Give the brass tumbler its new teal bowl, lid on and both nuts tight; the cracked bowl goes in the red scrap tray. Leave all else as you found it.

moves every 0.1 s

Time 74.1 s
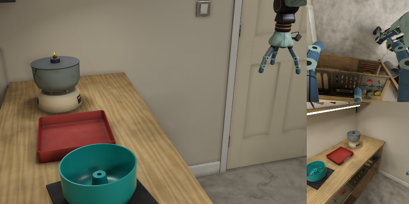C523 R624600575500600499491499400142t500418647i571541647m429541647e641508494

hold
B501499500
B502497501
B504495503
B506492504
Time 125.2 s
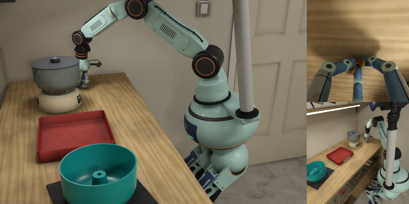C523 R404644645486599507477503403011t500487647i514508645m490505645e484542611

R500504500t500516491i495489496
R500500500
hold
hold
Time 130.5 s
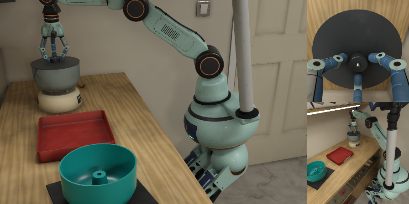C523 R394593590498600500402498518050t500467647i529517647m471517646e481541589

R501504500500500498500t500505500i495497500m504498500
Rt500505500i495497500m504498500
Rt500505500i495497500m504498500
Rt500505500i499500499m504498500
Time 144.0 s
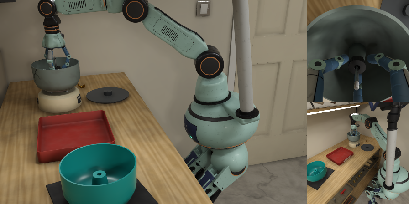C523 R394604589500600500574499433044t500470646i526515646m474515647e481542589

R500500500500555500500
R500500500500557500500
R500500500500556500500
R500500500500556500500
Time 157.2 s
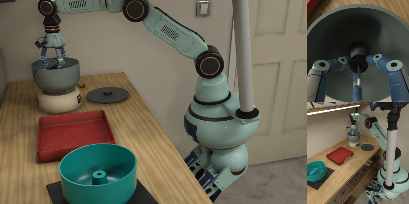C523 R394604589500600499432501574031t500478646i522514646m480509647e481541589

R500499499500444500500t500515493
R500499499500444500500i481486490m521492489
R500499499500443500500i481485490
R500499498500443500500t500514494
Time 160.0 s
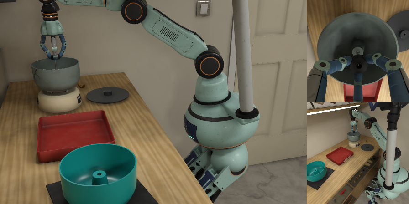C523 R394590589500600500598500482029t500478646i523511646m483510646e480544589

R502489507496503500500
R502495511493505501500
R501499512490506501500
R501500510488506501500
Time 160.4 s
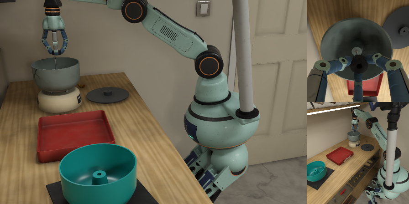C523 R395587593499600490597499476029t500478646i523511646m483511646e480543593

R501501508487506501500
R502501507487506500500
R501500507487506500500
R501500506488506501500i478491489m517490491
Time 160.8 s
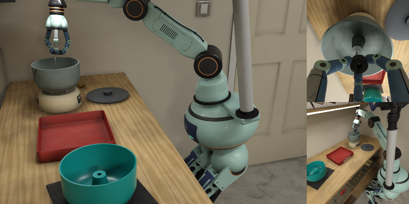C523 R395587595497596471595494468029t500478646i523512646m483511646e482541599

R505501505489508502500
R509500504490511504500
R516500502493516508500
R523500500496520511500
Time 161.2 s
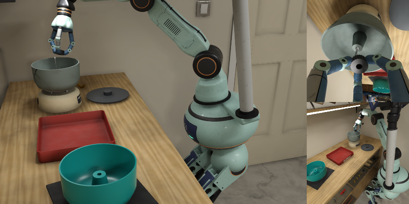C523 R398588597485590459589494454029t500479646i522513646m482510646e492530600

R530500494501518513500
R533501488508511513500
R534503478521496512500
R534503471533482510500
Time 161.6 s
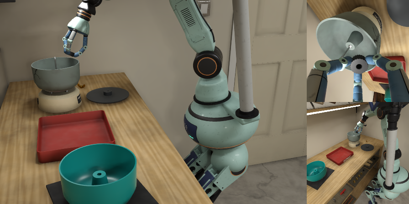C523 R411588592462589474581518444029t500479646i522513646m482510646e518512590

R533504469534478505500
R533505471529480499500
R532508479518488493500
R531513486507496488500
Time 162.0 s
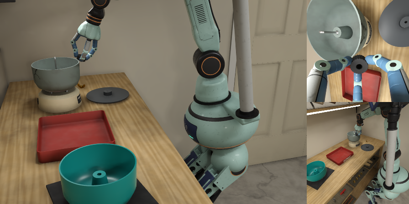C523 R424590582462593500590537478029t500479646i522513646m482510646e532507585

R531526490500500485500
R531538491498501484500t501515493i479488489m519492490
R529547491498501484500
R526551492498501486500
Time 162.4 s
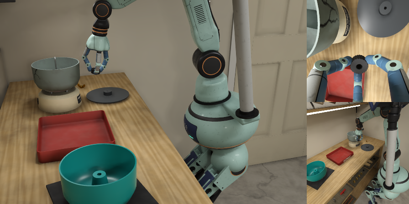C523 R440606577485599501597515479029t500479646i522513646m482511646e528508584

R521554493499501489500
R516555495499501492500
R511552497499501494500
R507545498499501496500
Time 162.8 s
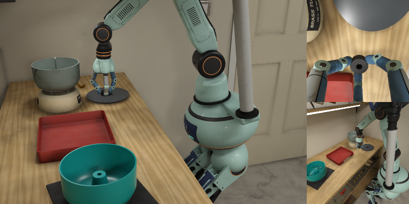C523 R447629575498600500597502477029t500479646i522512646m482511646e517513583

R504537499
R502529499
R501519499500500500500
R501512500
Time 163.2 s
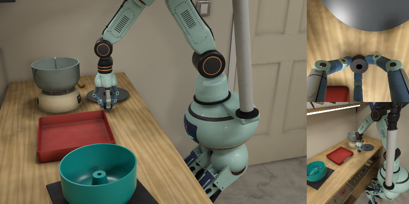C523 R449642574500600500597500477029t500479646i522512646m482511646e509517581

R500508500
R500506500t501511495i483492492m514493493
Rt500504498i494497498m505497498
R500500500t500499500i501500500m499500500
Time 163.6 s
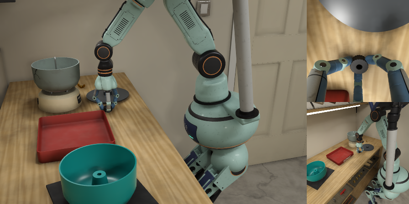C523 R449644574500600500597500477031t500478646i523513646m481511646e507518581

Rt500497500i503501500m498502500
Rt500495500i504502500m496503500
Rt500490500i508505500m491506500
Ri506504500m492504500
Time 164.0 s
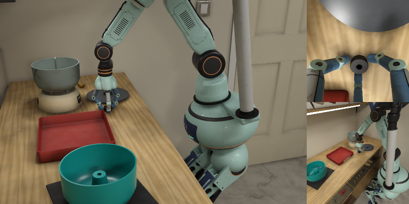C523 R449645574500600500597500477045t500470646i528516646m475515646e507518581

Ri502502500
R500498500500501500500i499500500
R500490500500506500500
R500480501500513500500t500499500i500500501
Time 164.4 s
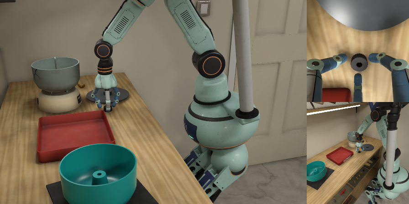C523 R448642574500600500596500470050t500467646i529517646m472517646e509517581

R499469501500525501500t500503500i496497499m505497499
R497459501499536503500t500499500i499500500m500499500
R495457501498543506500t500505499i493496498m506496498
R494459502497547507500t500500501i500500501m498501501
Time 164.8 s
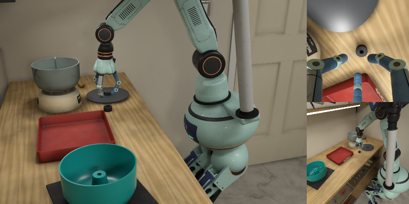C523 R447625575493600499565504424043t500469646i525515646m475514645e519511583

R492461503495550507500
R489465504494549507500m497502501
R487466504493549507500
R485468504492550507500i501501500
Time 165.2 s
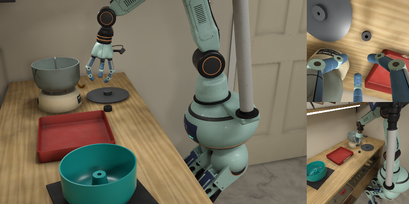C523 R442609576482598499497499400047t500468647i527515647m472516646e530508584

R484469505490550505500
R482470505489550504500
R479471506488550503500
R477474507488549503500
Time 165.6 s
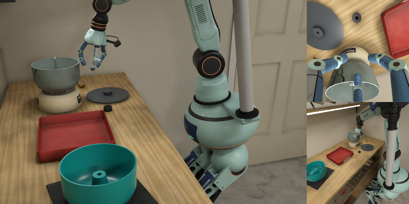C523 R433596579476597499431482430048t500468647i528516647m472516646e531507585

R472477508487550502500
R468480509487550501500
R463484510487550501500
R460487511487550501500
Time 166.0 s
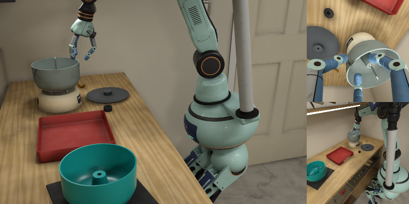C523 R419588582475597499403475501048t500468647i528516647m472516646e522510585

R456490513487548501500
R455494513488543500500
R459498512491533500500
R465500510494521501500
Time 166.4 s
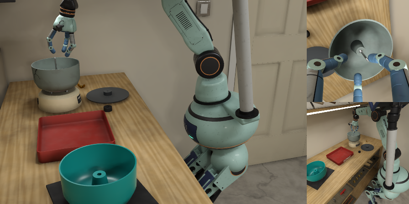C523 R402586587476597499418480553048t500468647i528516647m472516646e505519587

R475500507497510502500
R484500504
R492500502
R497501501501500500500
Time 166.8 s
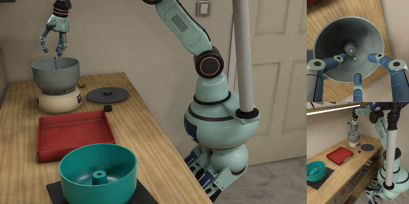C523 R394586589474597499423480561048t500468647i528516647m472516646e498524588

hold
hold
R501507500
R501515500
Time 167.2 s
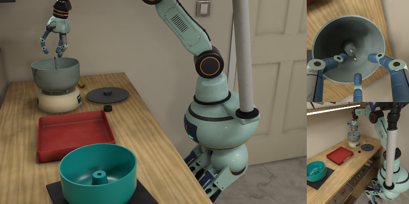C523 R394588589474597500423480561048t500468647i528516647m472516646e497525588

R501523500
R501530500
R500534499
R500533499t500506499i495497499m504498500
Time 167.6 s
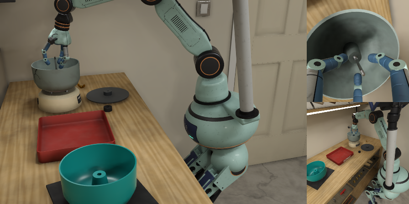C523 R394599589474597500423480561048t500468647i528516647m472516646e497525588

R500529500
R500523500t500506500i495497500m504498500
R500516500t500504500i496497500m504498500
R501510500t500504500i496498500m504498500
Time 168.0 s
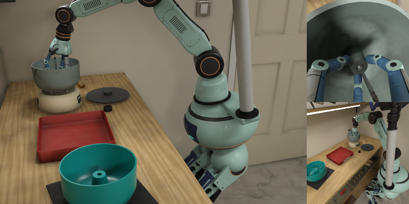C523 R394610589474597500423480561036t500475647i523513647m477513646e495527587

Rt500501500i499500500m504498500
R500502501t500499500m504497500
Rt500507498i490494496m508494497
R500501500t500515494i480488490m517490491
Rt500522490i473484484m524486485
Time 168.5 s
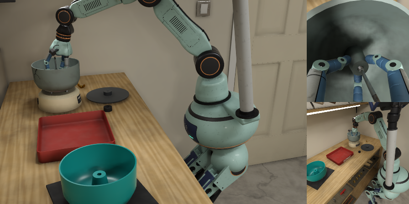C523 R394610589474597500423480561033t500476646i522512647m480512647e495527587

Rt500520490
Rt500514494i481489490m516490491
Rt500513495i481490491
R500499500
R500493501
R500484501
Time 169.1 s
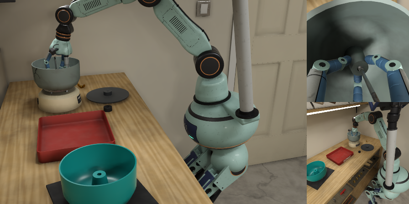C523 R394609589475597500423480561031t500477646i521512646m480512646e495527587

R501472500t500515493i481489490m518490491
R502463500t500517492i479488488m520489489
R502461500t500519491i476486487m523487487
R501463501t500520491i475486486m524486486
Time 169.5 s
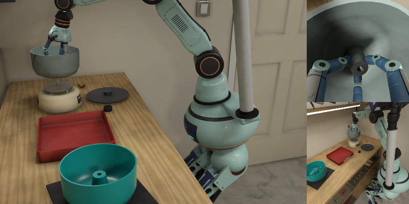C523 R395594589474597500423480561031t500477646i521512646m479512646e498524588

R501465501
R501469500m524487486
R501471500
R501473500
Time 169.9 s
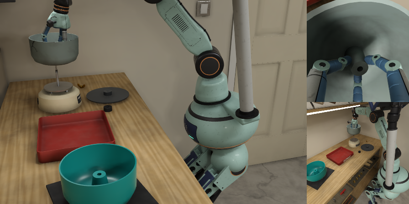C523 R395581589474597500423480561031t500477646i520512646m479512646e499524588

R503478499
R507484498
R516490494500499500500
R526494488500497500500
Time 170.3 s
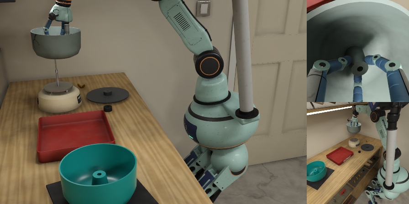C523 R400575588474597499422480560030t500477646i520512646m479512646e502521587

R534495478500495499500
R536496469500494498500
R532499463500493498500
R527504460500492497500
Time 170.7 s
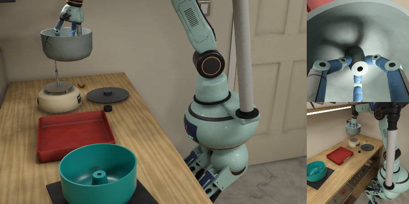C523 R415575574476597497417481552030t500477646i520512646m479512646e515513584

R521513457500491497500
R516521454500490498500
R513529452500489498500
R510534451500489499500
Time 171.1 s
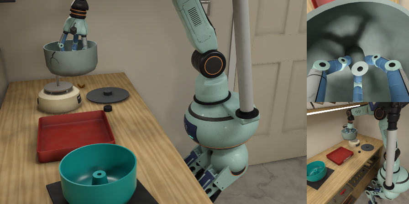C523 R422585554480598495409483539030t500477646i520512646m479512646e518512580

R508536451500489499500
R508536451500488499500
R508536451500488499500
R508536451499489499500
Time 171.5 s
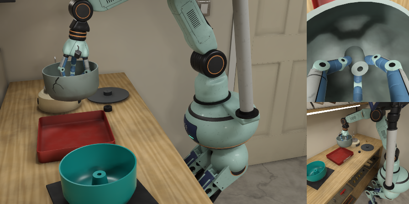C523 R425601532482598492404484523030t500478646i520512646m479512646e514516574

R507534454499491499500
R507531459499493499500
R506525465499494500500
R504520472499496500500
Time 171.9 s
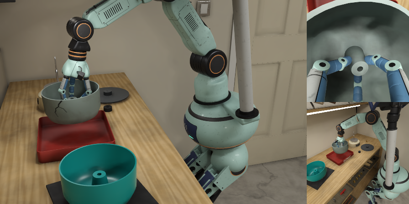C523 R428614515484598490402485513030t500478646i520512646m479512646e508521566

R503515479500497500500
R502509487
R501503494
R501501498499500500500
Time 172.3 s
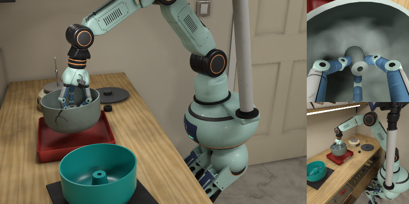C523 R429618510484598490402485511030t500478646i520512646m479512646e506523562

hold
hold
R500508500499500502500
R500518500499500503500
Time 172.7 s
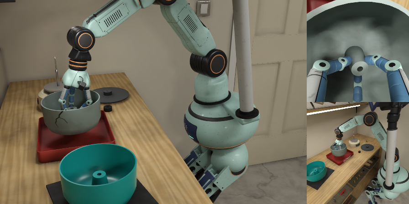C523 R429621510483598489402484511030t500478646i520512646m479512646e506523562

R501524501499500502500
R501525501
R500519500t500520490i477486487m525487486
R500513500500500501500
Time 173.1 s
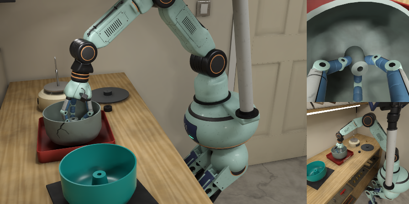C523 R429630510482598488402483511030t500478646i520512646m480512646e504526561

R500508500
R501506500t500515493i482489491m519490490
Rt500505498i493496497m507496497
R500499500t500499500i501500500m499500500
Rt500497500i502501500m497501500
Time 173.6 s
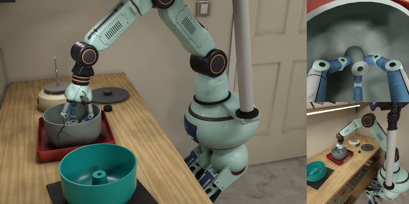C523 R429632510481597488402482511033t500476646i522512646m479513646e503526560

Rt500495500i504502500m496502500
Rt500488500i510506500m490506500
Ri509505500m492505500
Rt500493500i506504500
